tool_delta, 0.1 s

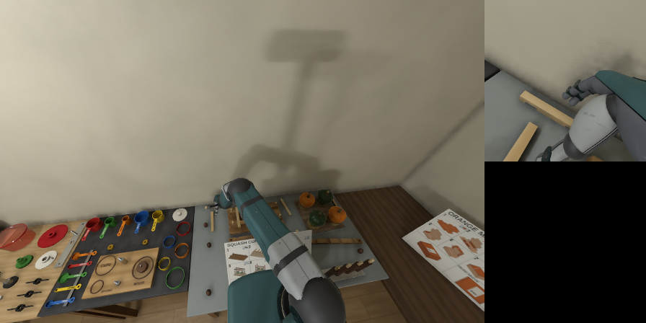R -178 976 596, -26 96 -8, -15 4 99, 88, tips 15 -5 124, 24 99 126, 6 98 126. Base. Camera 1033, 0 68 73, 100 0 0

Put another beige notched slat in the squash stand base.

R507504511497498494500t500500501i500500500m500500500 B500500500
